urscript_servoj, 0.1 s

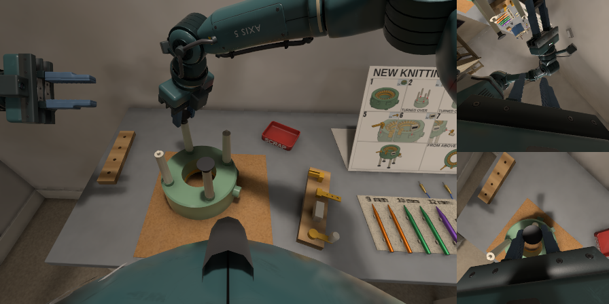R joints 110 -4 -120 72 -64 51 17, 525 107 204, 21 24 -95, 77 -64 0, 34. L joints 51 71 -53 91 -12 74 -135, 439 245 332, 0 -100 0, 71 -1 70, 30. Torso joints 410. Base. Head 0 49. Camera 107 0 552, 66 0 -75, 0 -100 0
servoj([1.9255, -0.0690, -2.1022, 1.2510, -1.1256, 0.8907, 0.2958]) # right
rq_move(175) # right
servoj([0.8902, 1.2460, -0.9303, 1.5947, -0.2045, 1.2932, -2.3554]) # left
rq_move(184) # left
set_torso([0.410])
set_base([0.000, 0.000, 0.0000])
set_head([-0.0014, 0.8537])

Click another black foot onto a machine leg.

servoj([1.9172, -0.0808, -2.0989, 1.2259, -1.1133, 0.9154, 0.2806]) # right
rq_move(196) # right
set_base([0.000, 0.000, -0.0003])
